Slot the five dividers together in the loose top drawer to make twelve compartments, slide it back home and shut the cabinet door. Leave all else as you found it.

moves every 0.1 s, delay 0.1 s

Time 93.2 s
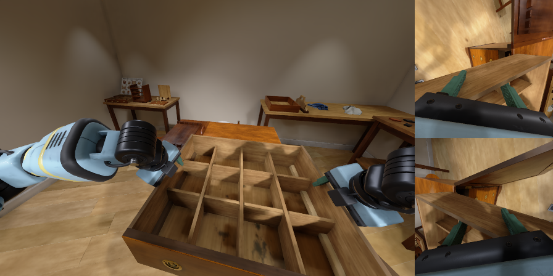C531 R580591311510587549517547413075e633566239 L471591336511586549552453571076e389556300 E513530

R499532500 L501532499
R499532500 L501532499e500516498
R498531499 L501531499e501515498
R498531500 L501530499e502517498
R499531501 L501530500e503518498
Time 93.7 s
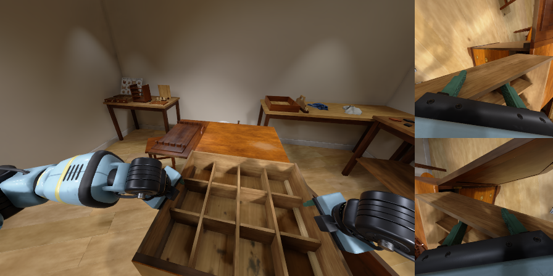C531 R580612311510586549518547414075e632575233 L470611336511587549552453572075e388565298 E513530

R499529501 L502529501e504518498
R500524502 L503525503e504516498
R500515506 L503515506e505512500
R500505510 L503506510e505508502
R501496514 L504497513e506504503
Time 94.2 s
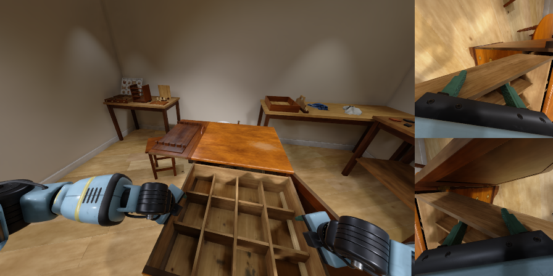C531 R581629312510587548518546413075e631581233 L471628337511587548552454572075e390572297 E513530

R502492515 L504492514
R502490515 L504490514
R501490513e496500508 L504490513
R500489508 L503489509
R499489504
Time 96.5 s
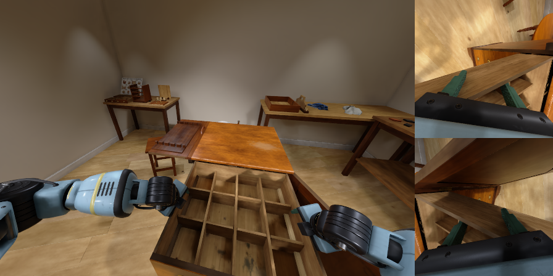C531 R582631319510587548518546413075e629581236 L472630344511587548552454572075e392572299 E513530

R499485504 L502485504
R499484505503516509500 L502484506
R499485506 L502485505
R500487506 L502487506500484492500
R500488506 L502488506
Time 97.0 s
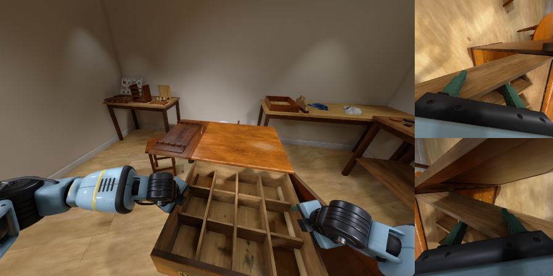C531 R583629322510587548517546413075e629580237 L473628347511587548552454572075e393571299 E513530

R500489506 L502489507
R500488507 L502489507
hold
hold
hold
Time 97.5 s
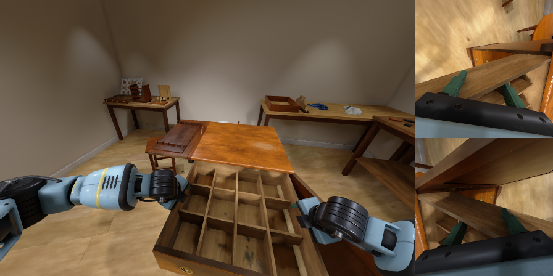C531 R583629323510587548518546413075e628581238 L473628348511587548552454572075e394571300 E513530

hold
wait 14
R501489510 L503490510
R503489520 L505490520
R505489529 L507489530
R506489534 L507489535e516498509
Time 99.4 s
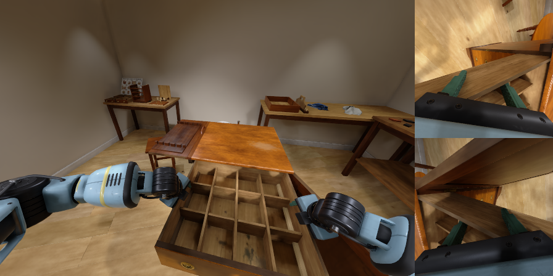C531 R584629329510587547518545413075e626581242 L474628354511588547552455572075e397572302 E513530

R507488538 L508489538e520497511
R507487540 L509488540
R508487541 L509488541
R507487540e481496525 L509488540
R506488534e483495522 L508489534
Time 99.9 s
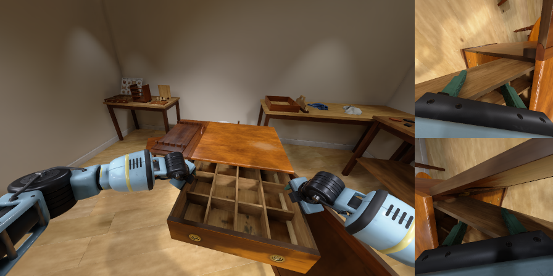C531 R589629349510587547518545413075e617580255 L479628374511587547552454572075e409571307 E513530

R505489527504517509500 L506490527501484492500
R503491519 L505492519501484492500
R502493514504517509500 L503494514501484492500
R501493508504516509500 L502494508501484492500
hold
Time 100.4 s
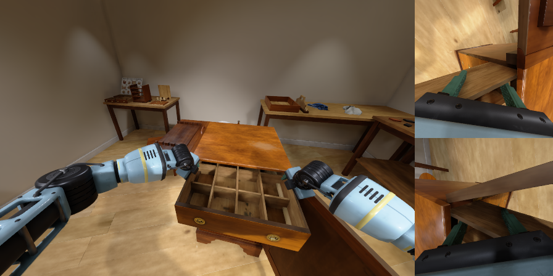C531 R591630360510587549518547413075e612580261 L481628385511587549552453571075e416571310 E513530

hold
hold
R499494504503513507510 L501495503501488493510
R499494504502509505508 L501495503501492496508
R499497502501503501500 L501499500501499500500
R499503499499495497500 L501503498500507504500
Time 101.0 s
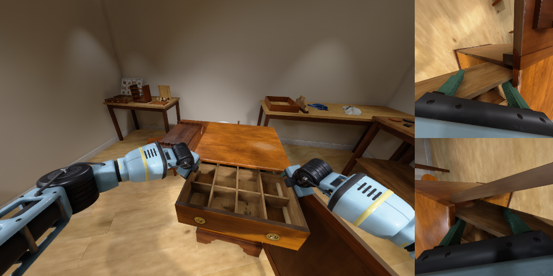C531 R591629361511586549517547414083e612579261 L482627386512586550552452571083e417571310 E513530

R499502498498490494500 L501499497500510506500
R500497497498489494500 L500493496501509505500
R499486493499493496500 L499482493501506503500
R498473490 L497470490e488483500
R498461488 L499459486500501500500e487478500
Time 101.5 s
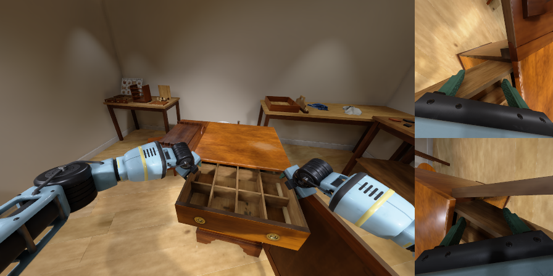C531 R591624358511587549533543416083e615576260 L481621383512587549565456562083e413567310 E513530

R501457486500499500487 L502456482501502502492e489478500
R510466477501495501500 L510467472502507505500
R521477468502491502479 L520481463503512508489
R528488462502489502500 L525490458504515509500
R531494461503487501484 L526494456504515509493
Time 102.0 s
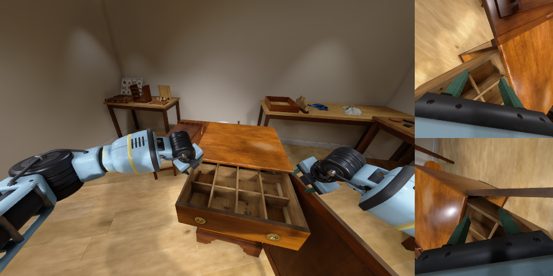C531 R598608344504585552541546422055e628570246 L489606366511585551578461548068e411559310 E513530

R531497461503486501500 L525497456504515510500
R531497461503487502484 L526496457505515510493e515493505
R531497461503487502500 L526496457504515509500e520490506
R532497460503487502484 L526496457504515509493
R531497460503487502500 L526496457504515510500
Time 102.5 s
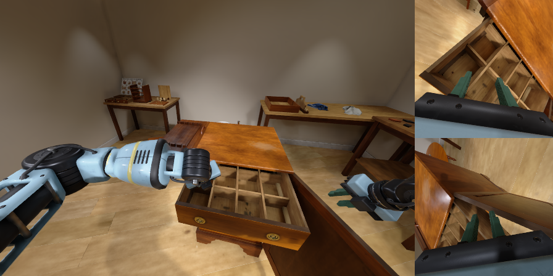C531 R615606322488582556558552437011e640564216 L503604342511583555594474521047e420556313 E513530

R530499462503487502489 L526496457504515510492
R524512467503488502500 L526497457504516510500
R518525473502491501500 L526498457504516510492e537491502
R508535484501495500500 L526502459504515509500e540492500
R500538494 L525509462504514509500
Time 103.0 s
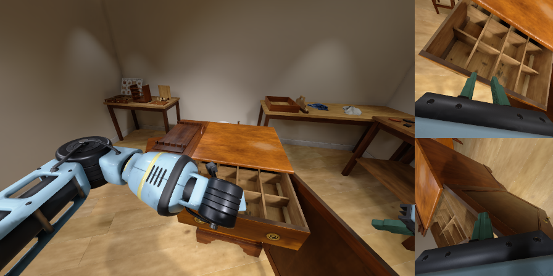C531 R627615307477579557567555451000e642558199 L517603319512580559599492491031e439552315 E513530

R496534499 L519523473503510507500
R498523499500500500500 L513535487502507504500
R498512500 L507541498
L503541504501501500500e505521497
R500500500 L501534505
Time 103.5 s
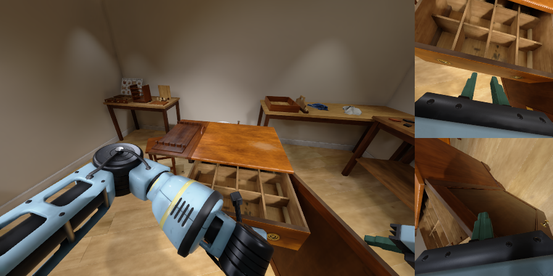C531 R625626306476579557567556451000e642562201 L523622312513578561598500479031e450561313 E513530

L501524504
L501512502
L500504500
hold
hold
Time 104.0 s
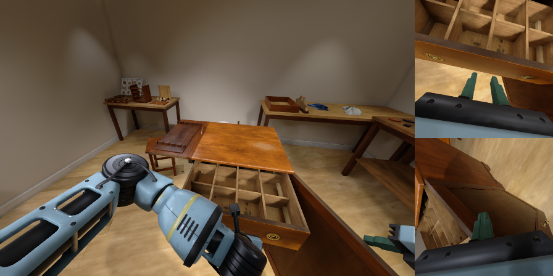C531 R625626306476579557567556451000e642562201 L524628313513578561598500479031e450565312 E513530

hold
L501500508
L502500515
L502499518501500500500
L503499519
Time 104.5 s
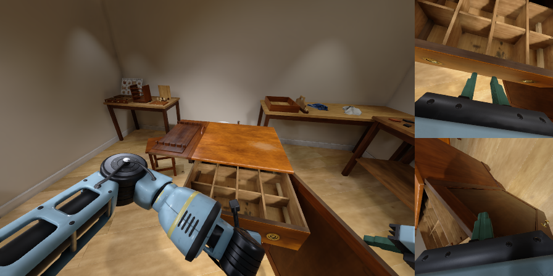C531 R625626306476579557567556451000e642561201 L524628318513578561598500479031e449565312 E513530

L505500525502500499500
L507500534e498495501
L509499546503500499500e499493501
L510500549503500499500e502497500
L510501548503500499500e503499500
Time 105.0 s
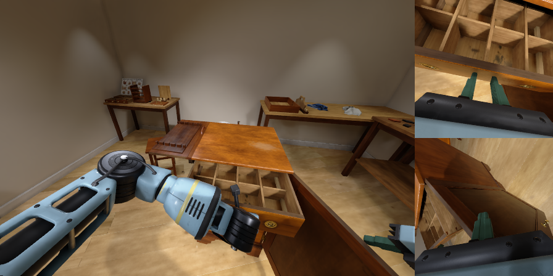C531 R625626306476579557567556451000e642561201 L529628338514576564598499479031e448563313 E513530

L510500546503500499500e505500499
L509499545503500500500e507500499
L509498549503500499500e509501498
L510499551503500499500e511503497
L510499552504500499500e515503496
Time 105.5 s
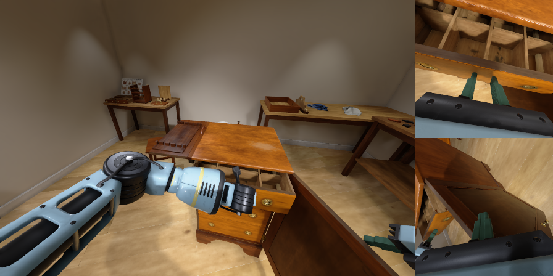C531 R626626306476579557567556451000e642561201 L534628361515574566598499479031e453564312 E513530

L509501547504500499500
L507499543
L506499537503500499500
L505500533
L505499528502500500500
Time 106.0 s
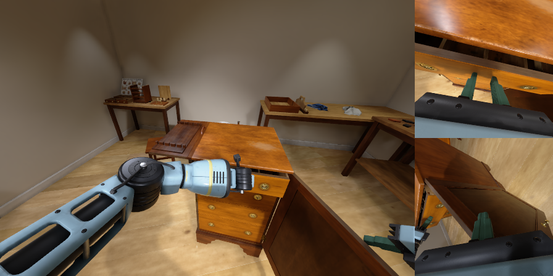C531 R625626306476579557567556451000e642562201 L538628377516571568598499479031e462566309 E513530

L504499524502500500500
L502500516
hold
hold
hold
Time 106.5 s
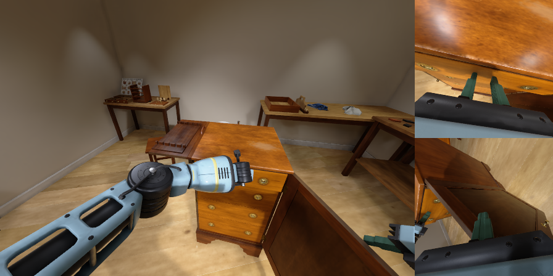C531 R625626306476579557567556451000e642561201 L538628383516570569598499479031e466568307 E513530

L500500502501500500500
L501500504
L501500506
L501500508
L501500508
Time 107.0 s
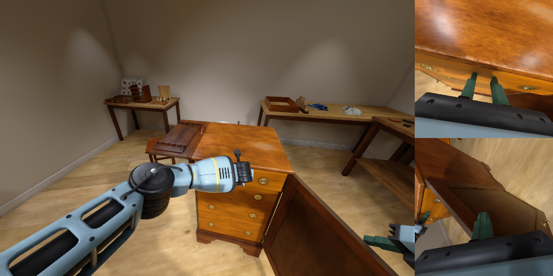C531 R625626306476579557567556451000e642562201 L539627384516570570598499479031e468568307 E513530

L502501507501500499500
L502501507
L501500507
L501500508
L501501508
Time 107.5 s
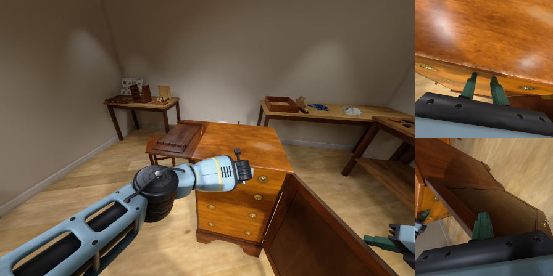C531 R625626306476579557567556451000e642562201 L540627387516569570598499479031e470569305 E513530

L501501507
L501500506
L500499508
L500500509
hold
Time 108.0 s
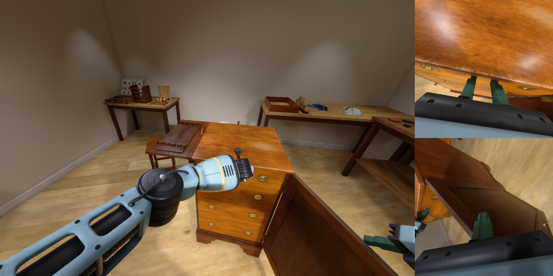C530 R625626306476579557567556451000e642562201 L540628388516570570598498479031e473570304 E513530

L499500502501500500500
L498500502
hold
hold
hold
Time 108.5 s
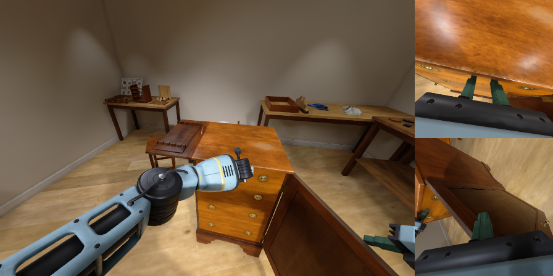C531 R625626306476579557567556451000e642562201 L540628388516570570598499479031e472569304 E513530

hold
R491500499 L497492494
R484500497 L492484486501500500506
R484499497 L483482479500501500500
R488499497 L474484476499501500516
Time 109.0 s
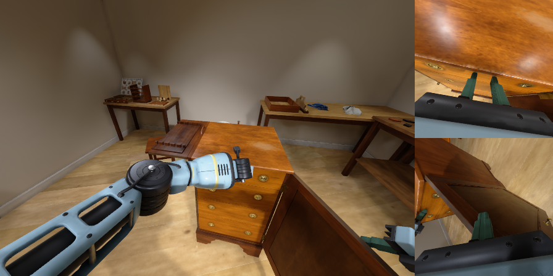C531 R620626305476579557567556451000e642561200 L536622382516569570598499479037e461564309 E513530

R486500497500501500500 L464487479499501500500
R480501496 L456492482498501501510
R469501495500502501500 L450496483498501501500e445487506
R458501494501503501500 L449496484498502500510e445488502
R449501496501503501500 L449496484e445490498
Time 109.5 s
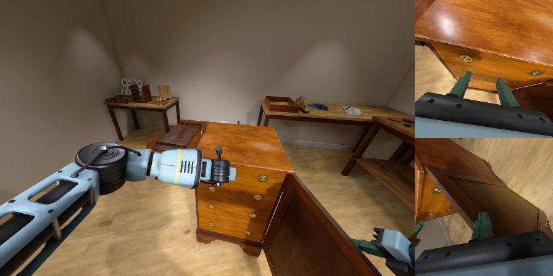C531 R604626303478578559565557449000e641562200 L510617372518571569597499476067e432557314 E513530

R446500499501504500500 L448496484498501501510e447491494
R445500504501504500500 L448497483497501501500e448492490
R446500509501504501500 L449496484497502501510e448491486
R448500513500504501500 L450497484e450493483
R449500517501504501500 L449496484498501501509e450494479
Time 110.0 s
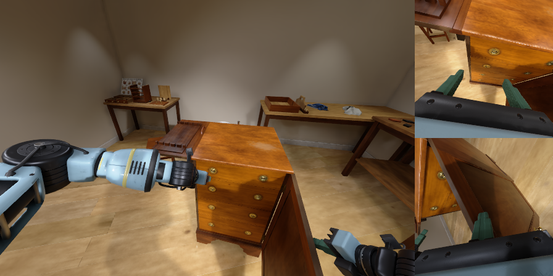C531 R575626307483577562560558445000e638575214 L482615363518573566596499474094e404552308 E513530

R450500521501503500500 L449496484498501501500e453494476
R451500524501503500500 L449496484498502501510e452494471
R455500528501504500500 L451496485498502500500e457496469
R457500532501504501500 L453496486498501500504e460497467
R460500536501504501500 L460497488498501501500
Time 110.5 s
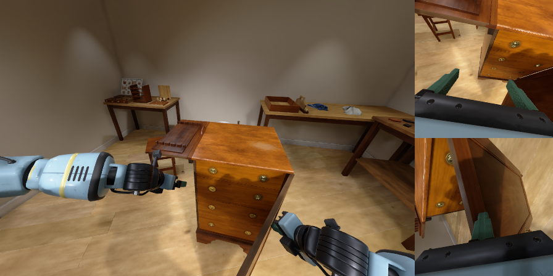C531 R550626322486576564555559442000e622592240 L455612355520575563596499471110e379550292 E513530

R463500539501504500500 L472498491
R466500541501504500500e461507539 L484499495
R470500544502504500500e462501536
R474500547502504500500e462499532
R477501548501504501500e461497530
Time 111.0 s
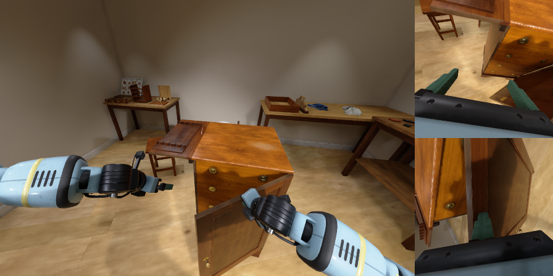C531 R534626344491574566551560439000e600596261 L450612353520576562596500470110e372550286 E513530

R482500548501504501500e464494526
R487500547502504500500e466491523
R491500543502503500500
R495500539501503500500 L500500500
R498500533501503500500
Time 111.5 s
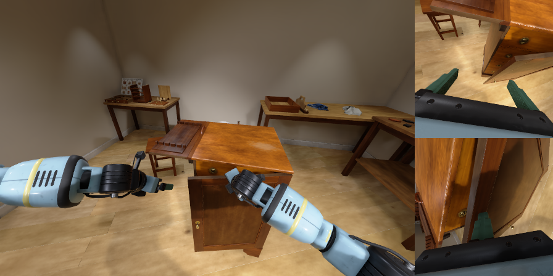C531 R527627368495573568547562436000e581591273 L450612353519576562596500471110e373550286 E513530

R500499528501502500500
R501500524501502500500
R502500521
R501500514501501500500
R501499506
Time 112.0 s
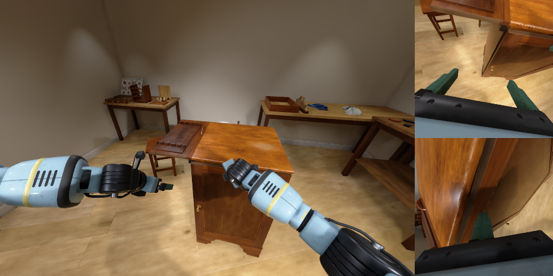C531 R527627380498573569544562436000e571587278 L450612353519576562596500471110e373550286 E513530

hold
hold
hold
R501501502
R501500504e500494503
